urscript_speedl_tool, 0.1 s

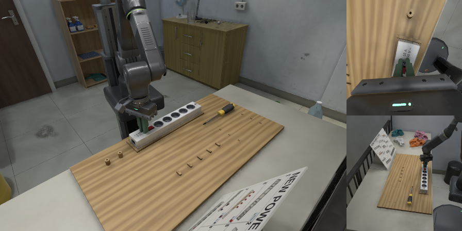R -130 484 598, 0 100 -1, -86 0 51, 7. Base. Camera 556, -2 58 82, 100 3 0

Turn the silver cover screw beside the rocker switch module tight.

speedl(in_tool([-0.003, 0.010, 0.001, 0.06, -0.05, 2.27]), a=5)
rq_move(254)
set_base([0.000, 0.000, 0.00])
